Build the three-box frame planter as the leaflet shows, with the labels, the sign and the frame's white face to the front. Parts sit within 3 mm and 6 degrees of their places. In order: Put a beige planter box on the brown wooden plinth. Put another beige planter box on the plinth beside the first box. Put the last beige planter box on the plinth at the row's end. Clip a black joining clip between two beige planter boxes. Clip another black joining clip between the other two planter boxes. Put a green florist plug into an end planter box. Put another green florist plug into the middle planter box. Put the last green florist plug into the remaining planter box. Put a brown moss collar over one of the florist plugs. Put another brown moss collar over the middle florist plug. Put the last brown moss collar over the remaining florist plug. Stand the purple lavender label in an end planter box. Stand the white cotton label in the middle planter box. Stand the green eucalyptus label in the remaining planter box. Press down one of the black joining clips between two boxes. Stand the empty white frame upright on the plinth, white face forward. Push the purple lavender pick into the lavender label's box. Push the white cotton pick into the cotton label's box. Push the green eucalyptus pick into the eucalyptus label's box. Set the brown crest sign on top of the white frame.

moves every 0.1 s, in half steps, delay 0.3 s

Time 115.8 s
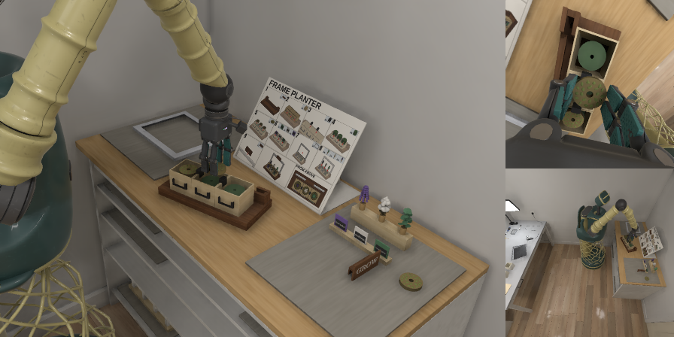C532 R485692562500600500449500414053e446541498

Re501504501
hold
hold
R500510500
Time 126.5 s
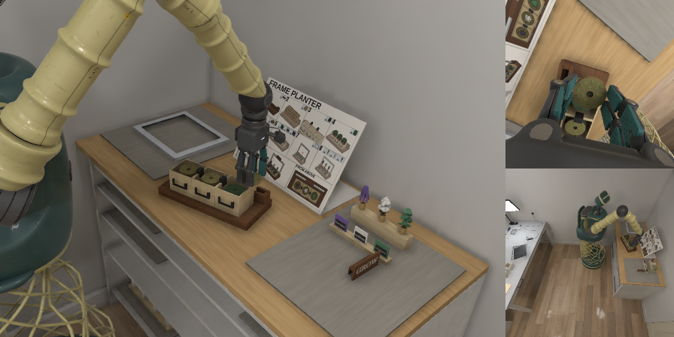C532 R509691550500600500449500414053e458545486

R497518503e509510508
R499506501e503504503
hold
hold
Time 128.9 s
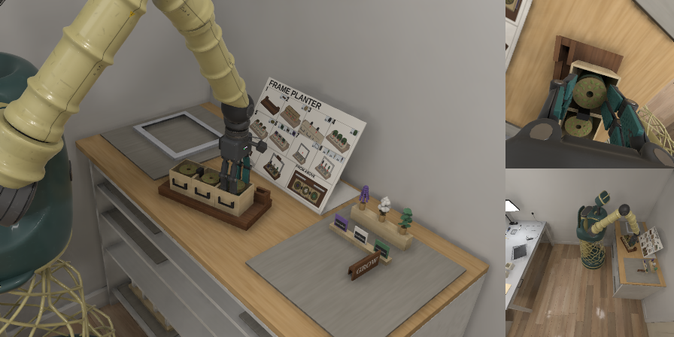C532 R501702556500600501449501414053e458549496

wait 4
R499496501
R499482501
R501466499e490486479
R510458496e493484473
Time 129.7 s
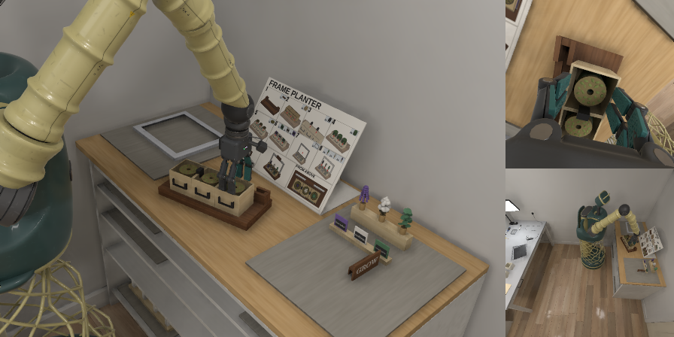C532 R501702556500600501449501414073e458549496

R523460494500502500460e499488473
R541474490499506501460e511500477
R562486486499508501460e523512480
R585498480500510500471e537522483
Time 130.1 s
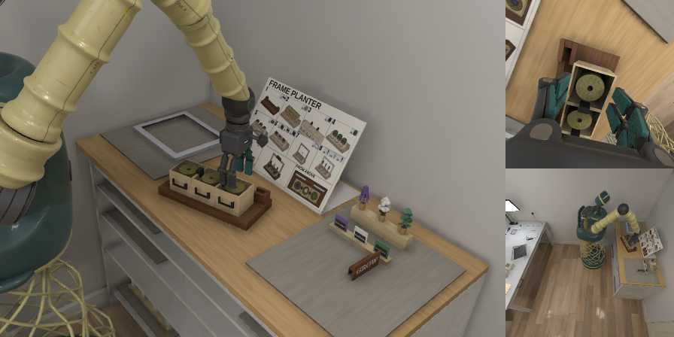C532 R502696555500600501449501414073e457546493

R598508476500512500500e547532484
R605512474500512500500e551536486
R605512474499512499500e551538489
R605512474500512497500
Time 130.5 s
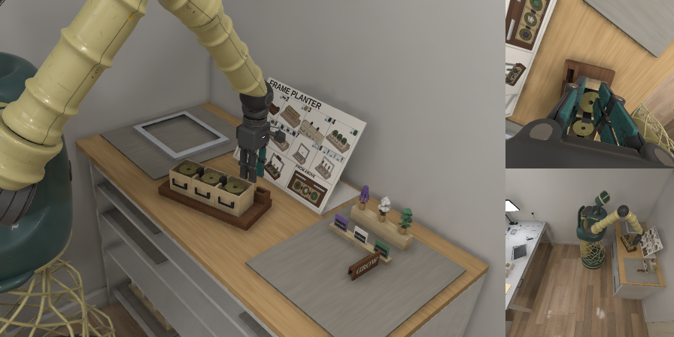C532 R515692552499600501444500417019e461548488

R605512474500512497500
R605512474499512499500
R605512477500512500500
R606512476501512499500e549554490
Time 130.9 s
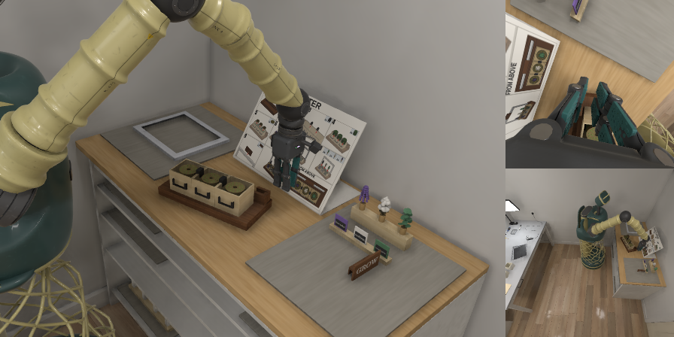C532 R538695546499600501436500423018e473557484

R602516474500512497500e547556493
R586528479500510497500e542556500
R565540486500508497500e537554506
R535542493e524538507
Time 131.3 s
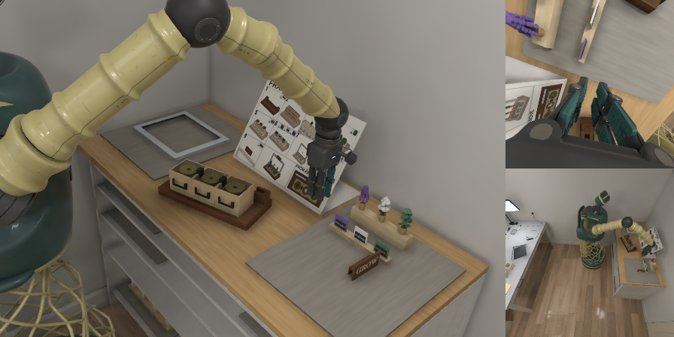C532 R561697539499600501429500429018e484568482

R513534499499502499500e516526507
R501518501e507512504
Re500502503
R499498501501500499500
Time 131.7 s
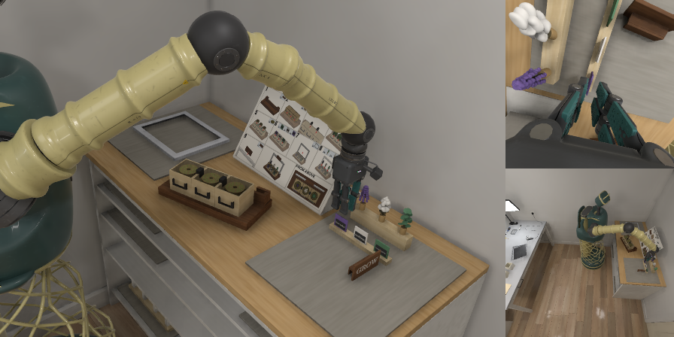C532 R576705535499600500425500434018e492580482

hold
R499502499
R497514500
R497524500
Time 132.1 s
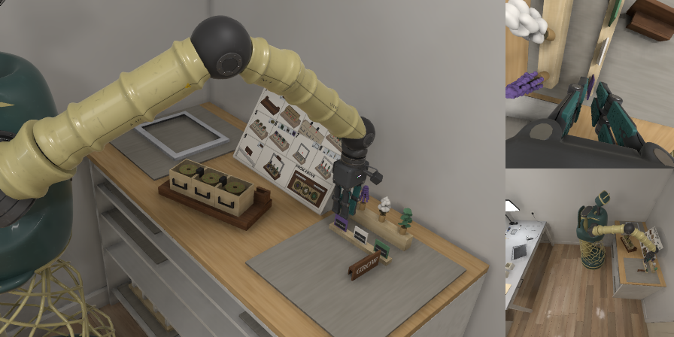C532 R576707535500600500425500434018e493581483

R499528501501500499500
R499524501
R497514500
hold
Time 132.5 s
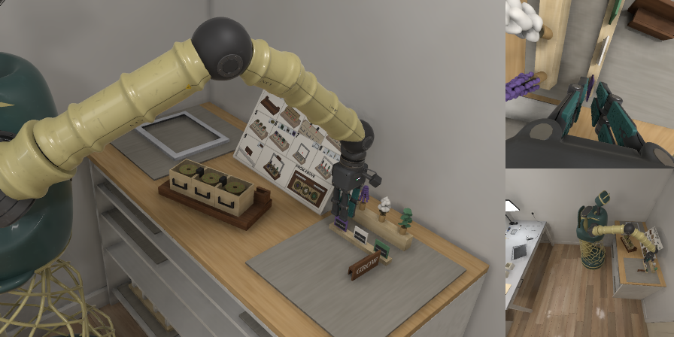C532 R576710535500600501425500434018e494582483

hold
R500498500500500500482
hold
hold
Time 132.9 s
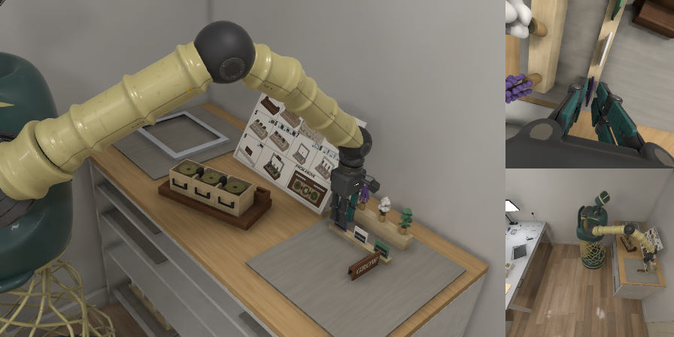C532 R576714535500600501425501434018e494584484

hold
hold
hold
R500480500
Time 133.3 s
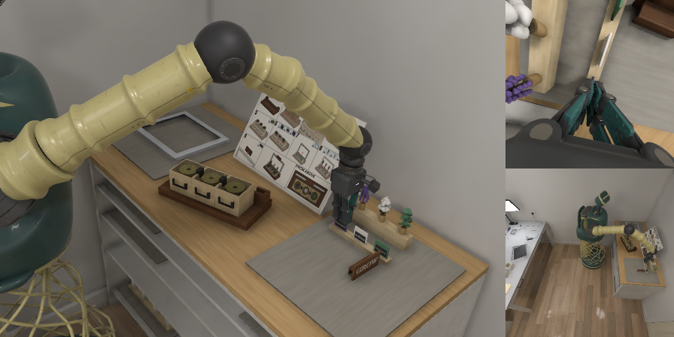C532 R576714535500600501425501434002e494584484

R500456500
R499426501
R494408503
R470412507500498500500e463444483
R443428511501496501500e458440483
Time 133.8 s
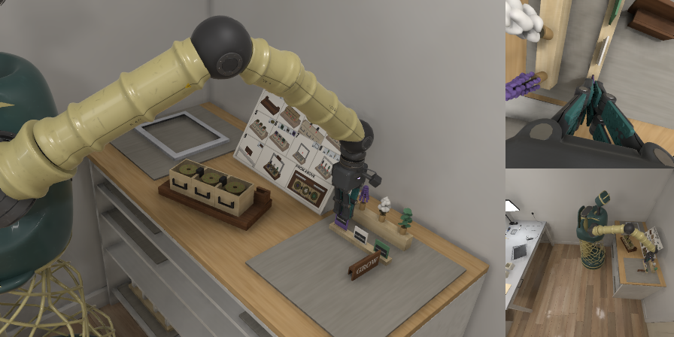C532 R576707535500600501425501434002e493581483

R418454517501494501500e453440490
R401480520500492503500e455446494
R394494522500492503500e456450499
R395494523503492503500e456454499
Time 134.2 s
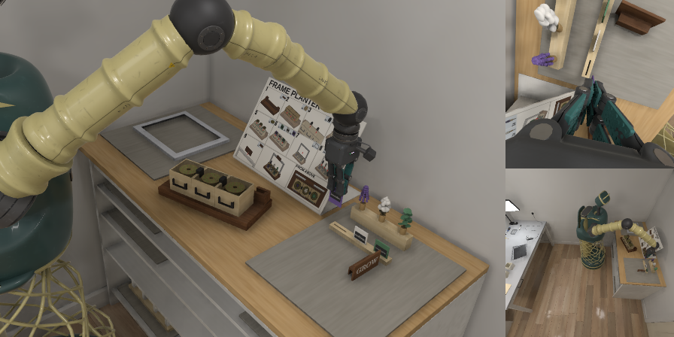C532 R568690537501600502426502433002e485569480

R393494523503492503500e455458500
R393496523503492503500e456462502
R394496524501492501500e458462503
R395496523500492503500
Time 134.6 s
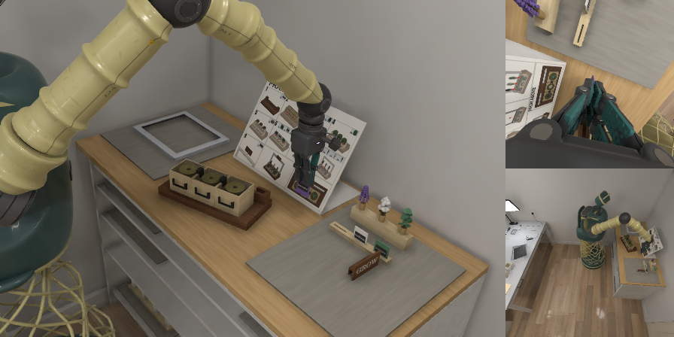C532 R545688543500600503430502428002e474557480

R394496522501492504500
R394496522503492503500
R394494524503492503500
R394494524503492503500e458474503
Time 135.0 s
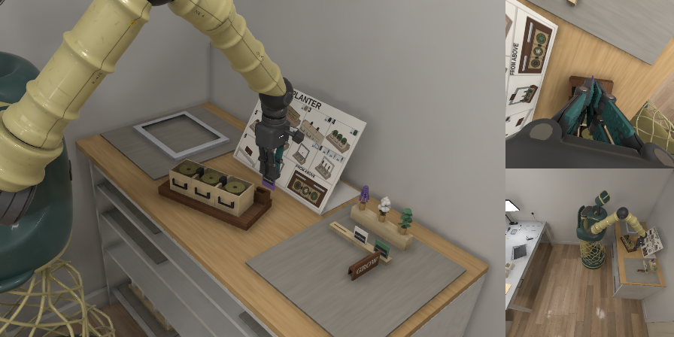C532 R521687548499600504435502424002e464548481

R395496523503492503500e460478503
R394496522503492503500e460478506
R395494523503492503500e459478507
R395496523501492504500e459480510
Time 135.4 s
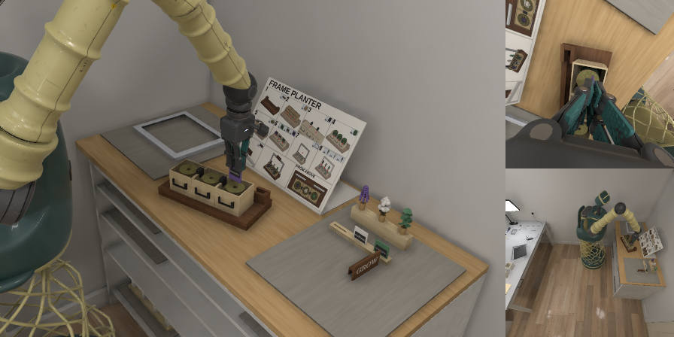C532 R498686554498600506440504420002e453541483

R397498524501492504500e462484513
R402504524503492503500e466488517
R425524524501492501500e485500530
R449542523
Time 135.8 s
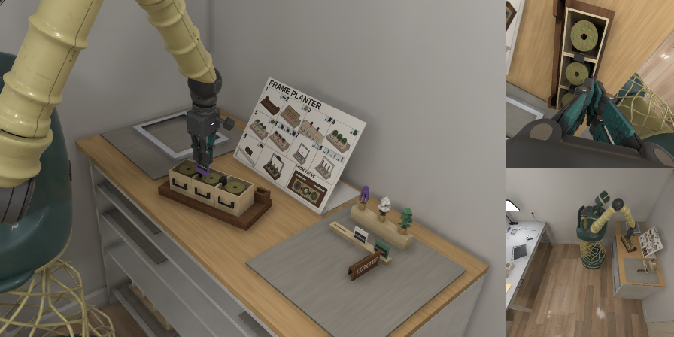C532 R474685559496600507445504417002e443536486

R476544521
R494536514501498501500
R499518504
R500506500
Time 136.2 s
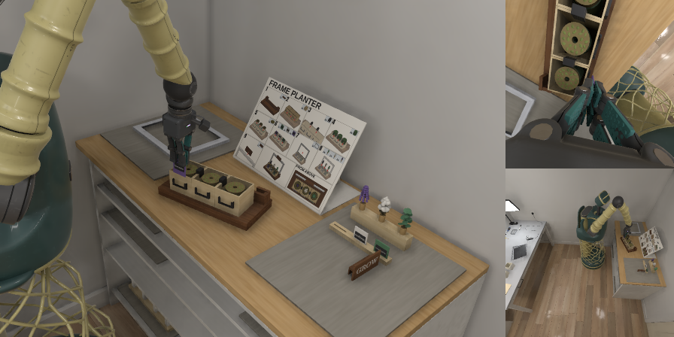C532 R460691564495600507448504414002e437535494

R500500500
hold
hold
R501502501
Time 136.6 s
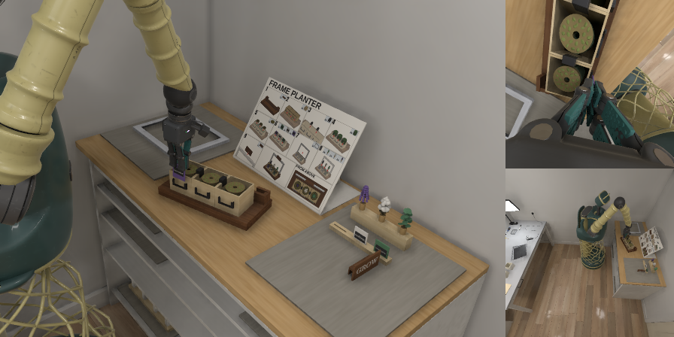C532 R460695565495600508449504414002e439538498

R501504504501502501500
R500504506
R501504504
R501504504501500499500
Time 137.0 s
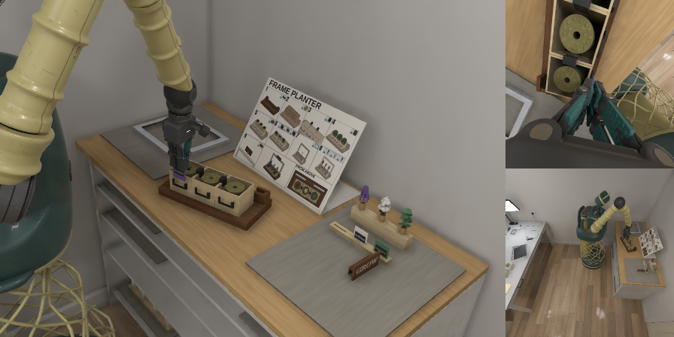C532 R460695566495600508449504414002e440538498

R500504506
R500504503
R501504501
R500504500
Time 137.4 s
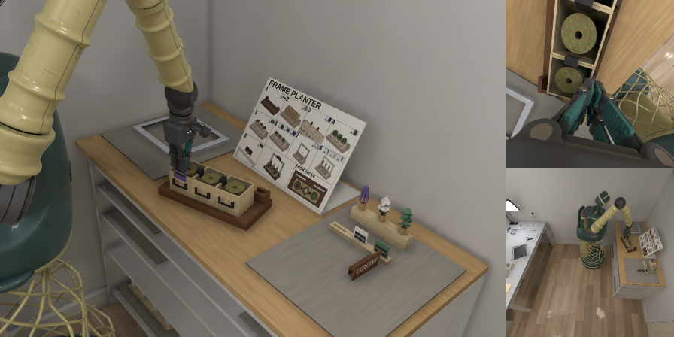C532 R460696567495599509448505414002e441539499

R501506499
R503508500
R503506500
R500506503499500499500
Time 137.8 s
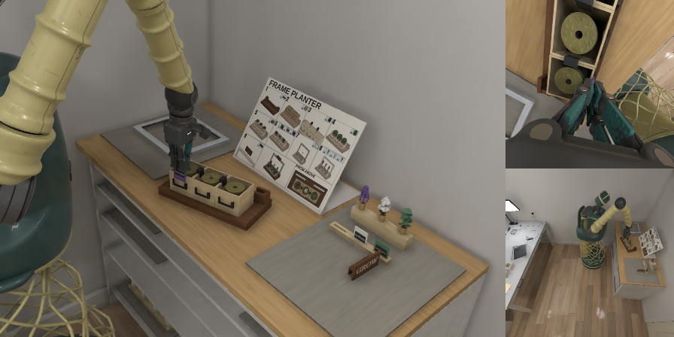C532 R460697567495599509448505414002e441539500

R497506503496500496500
R496506504496500493500
R496506504496500493500
R497506503494500494500
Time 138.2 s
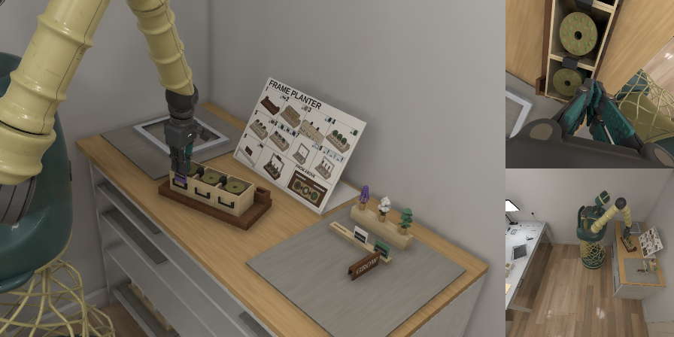C532 R460698567495600508449504414002e441540501

R497508503494500494500
R497508503
R499506501499500499500
R500506500499500501500
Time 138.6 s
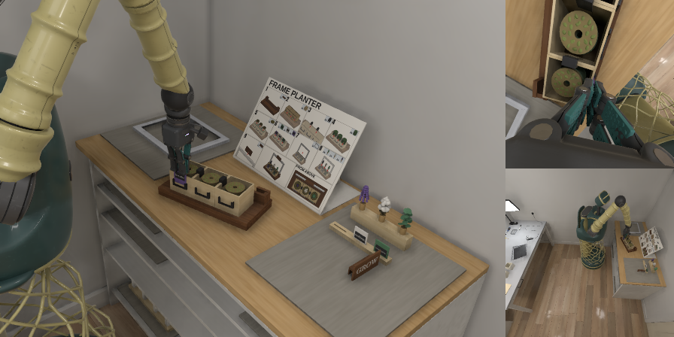C532 R460700567500600504449503414003e435540508

R501508501
R501508501
R499506501497500500500
R500500500500500500500
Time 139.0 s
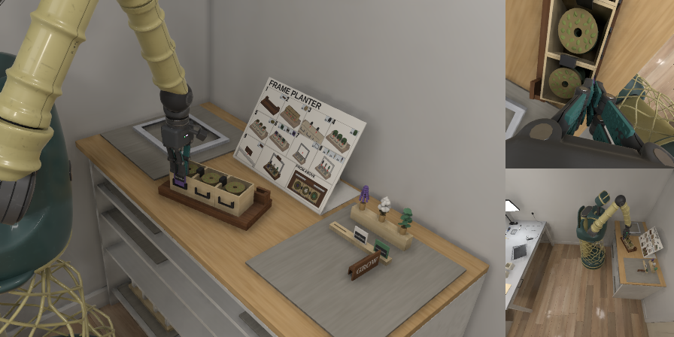C532 R459701568500600502449502414002e433540511

hold
R500500500
hold
hold
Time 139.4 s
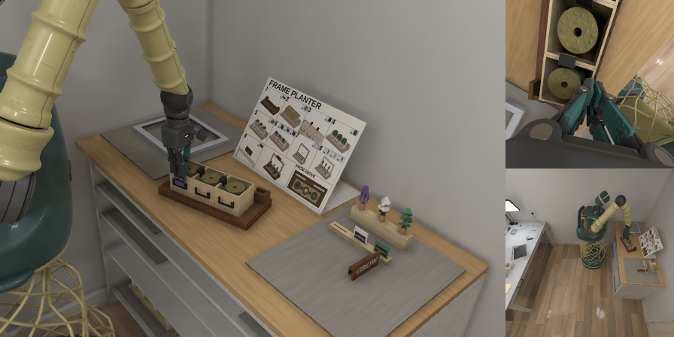C532 R459702568500600502449501414002e434541512

hold
R500500500500500500514
R500500500500500500510
hold
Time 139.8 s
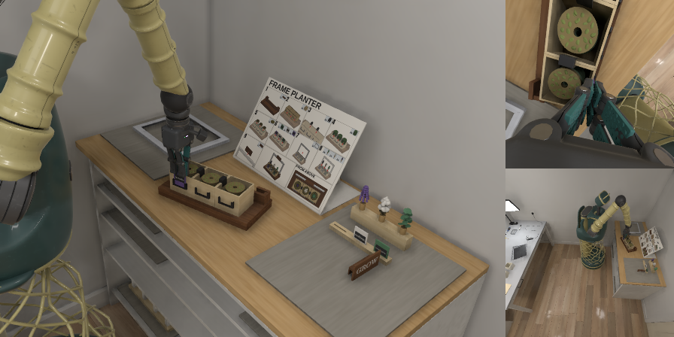C532 R459702568500600502449501414002e434541511

hold
hold
hold
hold
